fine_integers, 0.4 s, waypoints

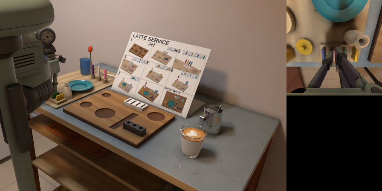R 465 236 44, 0 0 -100, 0 -100 0, 6. Base. Camera -167 -689 546, 74 51 -43, 59 -81 6
46549,23636,4356,-31391,26,-12,619,0,0,0

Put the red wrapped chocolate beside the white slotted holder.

46550,23634,5455,-31395,17,0,620,4,0,0
